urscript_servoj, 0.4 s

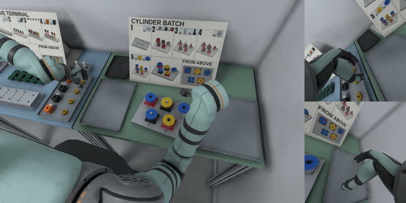R joints 26 7 24 131 57 -154 71, 417 -366 142, 0 0 -100, 87 -49 0, 76, tips 12 -5 104, 20 83 105, 5 84 105. L joints 100 65 -106 138 75 -94 149, 403 181 131, 0 0 -100, -96 -27 0, 36, tips 13 -15 104, 20 -64 105, 6 -64 105. Torso joints 283. Base. Camera 74 -296 661, 50 24 -83, 32 -94 -8
servoj([0.4452, 0.1223, 0.4274, 2.2886, 0.9961, -2.6955, 1.2349]) # right
rq_move(15) # right
set_thumb([0.012, -0.005, 0.104]) # right
set_index([0.020, 0.083, 0.105]) # right
set_middle([0.005, 0.084, 0.105]) # right
servoj([1.7504, 1.1364, -1.8426, 2.4151, 1.3125, -1.6323, 2.5922]) # left
rq_move(140) # left
set_thumb([0.013, -0.015, 0.104]) # left
set_index([0.020, -0.064, 0.105]) # left
set_middle([0.006, -0.064, 0.105]) # left
set_torso([0.283])
set_base([0.000, 0.000, 0.0000])

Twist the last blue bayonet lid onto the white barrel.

halt
